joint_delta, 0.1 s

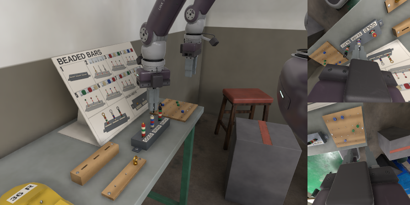R joints 12 24 33 88 0 35 -12, 453 -275 160, 0 0 -100, -1 -100 0, 40. L joints -24 43 27 72 0 38 159, 488 -3 109, 1 0 -100, 71 71 0, 3. Torso joints 759. Base. Camera 206 540 389, 42 -82 -40, -89 -46 1

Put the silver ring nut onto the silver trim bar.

L500505501498500496500497 B500500500
